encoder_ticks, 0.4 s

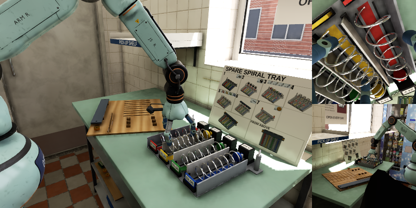R joints 16 45 93 13 33 -53, 544 -133 76, 11 8 -99, 89 44 13, 107, tips 0 -52 147, 61 35 147, -53 34 148. Torso joints 313. Base. Camera 117 -648 451, 51 78 -35, 83 -55 0
2231,2557,3110,2201,2424,1443,107,0,-52,147,61,35,147,-53,34,148,313,0,0,2048

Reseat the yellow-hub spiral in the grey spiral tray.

2225,2550,3131,2185,2389,1458,92,0,-44,147,61,35,147,-44,24,148,313,0,0,2048
